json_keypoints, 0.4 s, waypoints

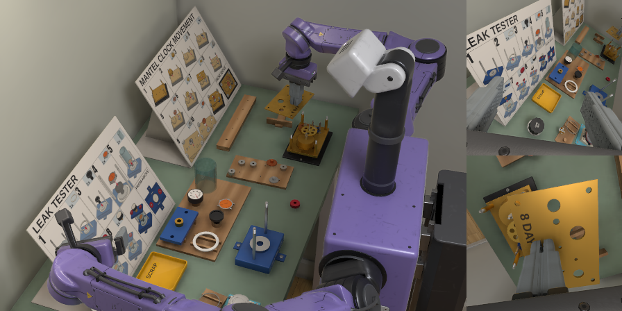R 309 -597 151, 0 0 -100, 96 -29 0, 2. L 563 193 343, 19 -85 -50, -94 -30 16, 94. Base. Camera 51 1129 1461, 19 -73 -66, -97 -24 0
{"right": {"points": [308.9, -597.2, 271.0, 298.2, -594.2, 151.1, 319.2, -600.6, 151.0]}, "left": {"points": [540.0, 294.6, 402.7, 509.3, 175.6, 352.2, 616.3, 210.3, 333.9]}, "base": [0.0, 0.0, 0.000]}

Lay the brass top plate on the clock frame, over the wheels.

{"right": {"points": [300.8, -589.5, 235.2, 290.4, -588.7, 115.2, 310.6, -590.8, 115.2]}, "left": {"points": [539.9, 295.0, 402.6, 509.2, 176.0, 352.2, 616.2, 210.7, 333.9]}}
